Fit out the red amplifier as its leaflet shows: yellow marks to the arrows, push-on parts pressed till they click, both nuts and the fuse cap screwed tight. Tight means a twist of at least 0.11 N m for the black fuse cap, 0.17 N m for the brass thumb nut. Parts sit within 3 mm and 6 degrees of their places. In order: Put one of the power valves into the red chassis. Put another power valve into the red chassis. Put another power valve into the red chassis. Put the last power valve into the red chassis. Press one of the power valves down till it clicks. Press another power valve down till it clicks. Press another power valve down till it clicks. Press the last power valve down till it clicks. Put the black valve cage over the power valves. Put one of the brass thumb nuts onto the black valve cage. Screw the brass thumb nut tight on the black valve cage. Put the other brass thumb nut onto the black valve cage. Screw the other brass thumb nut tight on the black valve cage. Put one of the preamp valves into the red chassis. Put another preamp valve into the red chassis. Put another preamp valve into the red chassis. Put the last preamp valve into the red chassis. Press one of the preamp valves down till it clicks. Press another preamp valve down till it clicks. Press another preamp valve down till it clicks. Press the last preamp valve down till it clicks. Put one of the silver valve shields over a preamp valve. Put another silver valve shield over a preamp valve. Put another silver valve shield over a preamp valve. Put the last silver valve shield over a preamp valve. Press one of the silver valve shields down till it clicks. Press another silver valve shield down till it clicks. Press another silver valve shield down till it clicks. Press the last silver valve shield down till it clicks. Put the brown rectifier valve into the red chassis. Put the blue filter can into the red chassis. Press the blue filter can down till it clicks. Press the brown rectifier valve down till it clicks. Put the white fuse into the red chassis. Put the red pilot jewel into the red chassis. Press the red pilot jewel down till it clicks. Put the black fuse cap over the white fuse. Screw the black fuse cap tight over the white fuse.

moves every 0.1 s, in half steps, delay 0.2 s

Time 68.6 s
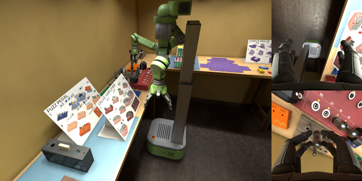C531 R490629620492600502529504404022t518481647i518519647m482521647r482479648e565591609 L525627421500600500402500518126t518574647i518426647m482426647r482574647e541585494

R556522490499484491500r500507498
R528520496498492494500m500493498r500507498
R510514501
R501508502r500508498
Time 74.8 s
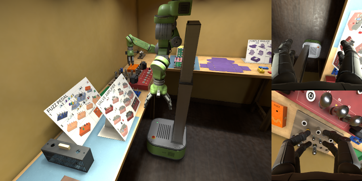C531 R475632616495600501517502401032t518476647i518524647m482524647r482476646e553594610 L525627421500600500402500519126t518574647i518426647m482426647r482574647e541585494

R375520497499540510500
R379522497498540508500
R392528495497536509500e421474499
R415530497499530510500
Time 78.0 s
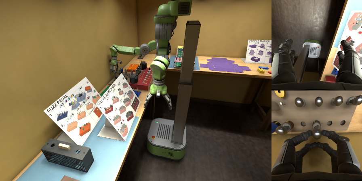C531 R431652615488599503470499405023t518481646i518520646m482505641r482494640e517593610 L525627421500600500402500518126t518574647i518426647m482426647r482574647e541585494

R540426525492566505500
R549428532489592505500
R565442532488588500500i500490497m500502500
R582456528492566498500t500506498i500492498m500502501r500498501
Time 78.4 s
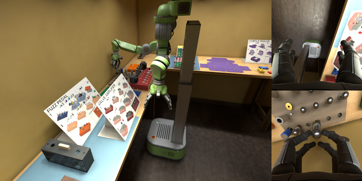C531 R437637618485599504440494420025t518480647i518521647m482511644r482489644e521593611 L525627421500600500402500518126t518574647i518426647m482426647r482574647e541585494

R604470526497536495500i500493498m500503501r500497501
R624480523502512492500t500505498m500503501r500497501
R634488521503498491500t500504499i500494498m500504501r500496501
R637492521503494493500i500495498
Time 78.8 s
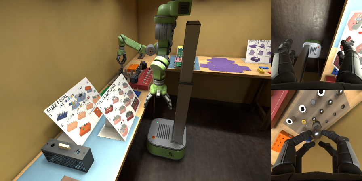C531 R452629623487599505414491449026t518480647i518521647m482512645r482487644e532596612 L525627421500600500402500518126t518574647i518426647m482426647r482574647e541585494

R637496521504492495500t500506498i500492498m500499500r500501500
R633502519504490495500t500508498i500489497m500496499r500504499
R622510516504488495500t500509497i500487496m500494498r500506498e620482480 Le500502500
R605518516504486495500e606484480
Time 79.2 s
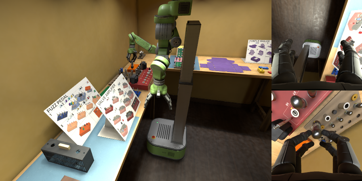C531 R484627628490599508416495446026t518480647i518521647m482515645r482485645e555598611 L525627421500600500402500518126t518574647i518426647m482426647r482574647e541585494

R571526514504484495500t500507498i500490497m500500499r500501500e573498484
R540532510502484496500t500505498i500492498m500503501r500497501e537508491
R514522507t500504499i500494498m500505502r500495502
R505512504501496497500m500505502r500495502
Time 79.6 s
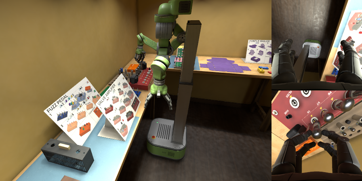C531 R501630630490599509421498438025t518480647i518521647m482510644r482489643e576597608 L526627421500600500402500519126t518574647i518426647m482426647r482574647e541586494

Rt500504499i500495499r500496501
R501502502
Rr500499500
Rt500505499i500493498m500499500r500501500
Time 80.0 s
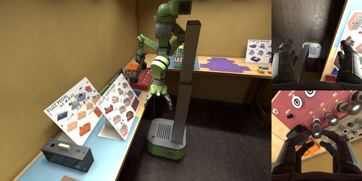C531 R503633631492599509424500435026t518479647i518521647m482515645r482484646e578598607 L525627421500600500402500518126t518574647i518426647m482426647r482574647e541586493

hold
Rt500505498
Rt500504498
R502500499500498500500i500494498m500501500r500499500
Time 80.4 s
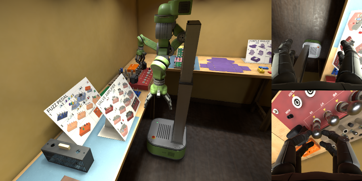C531 R503634631492599509424500435026t518480647i518522647m482515646r482484646e578598607 L525627421500600500402500518126t518574647i518426647m482426647r482574647e541586493

R503502498499496503500t500503499i500495498m500502500r500498500
R503508498t500505499i500493498m500500499r500501500
R503512501
R501514502t500506498i500491497m500497499r500503499
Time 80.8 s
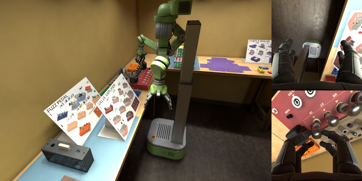C531 R503634631491599509425499433026t518479647i518521647m482516646r482484646e579598607 L525627421500600500402500518126t518574647i518426647m482426647r482574647e541586493

R499512503
R501512502m500499500
R501510502i500493498r500499500
R503508501
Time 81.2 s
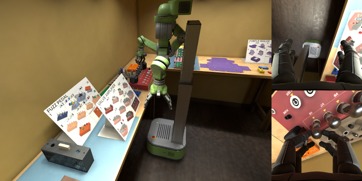C531 R503637631490599509426499433025t518480647i518521647m482514644r482486645e580600607 L525627421500600500402500518126t518574647i518426647m482426647r482574647e541586493

hold
hold
hold
Rt500503499i500496499r500501500
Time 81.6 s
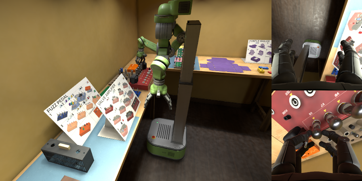C531 R504638631490599509426499433026t518480647i518521647m482514645r482485645e580601606 L525627421500600500402500518126t518574647i518426647m482426647r482574647e541586493

Rt500500499i500499500r500501500
Rt500499500i500501500m500501500r500499500
Rt500498500i500502500m500502500r500497500
Rt500498500i500502500m500503500r500496500
Rt500497500i500503500m500504500r500496500
Rt500498500m500503500
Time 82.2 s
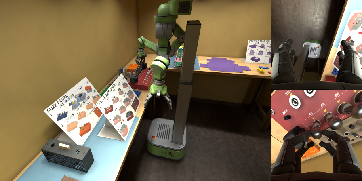C531 R504638631490599509426499433029t518478647i518523647m482514645r482485645e580601606 L525627421500600500402500518126t518574647i518426647m482426647r482574647e541586493

Ri500500499m500505501r500496501
Ri500499500m500505502r500496502
Ri500499500m500505502
Rr500497501
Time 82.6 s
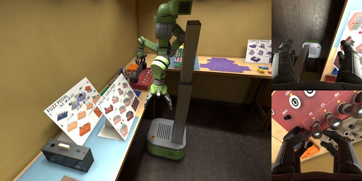C531 R504638631490599509426499433033t518476647i518525647m482519645r482480645e580601606 L525627421500600500402500518126t518574647i518426647m482426647r482574647e541586493

hold
Rm500501500
R500490500m500501500
R500474500
R501466502
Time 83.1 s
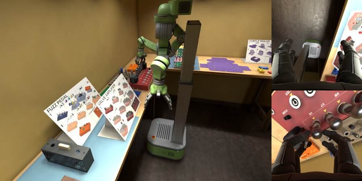C531 R504638631490599509426499433033t518476647i518524647m482523647r482476647e580601606 L525627421500600500402500518126t518574647i518426647m482426647r482574647e541586493

R501468502
R501476502
hold
hold
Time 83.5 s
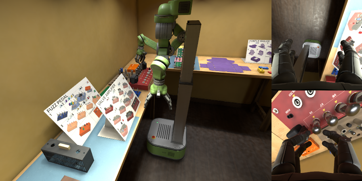C531 R503632630490599509426499433033t518476647i518524647m482524647r482476647e579598607 L525627421500600500402500518126t518574647i518426647m482426647r482574647e541586493

hold
Rt500505500i500494500m500495500r500505500
hold
Rt500505500m500495500r500505500
Rt500505500i500494500m500495500r500505500
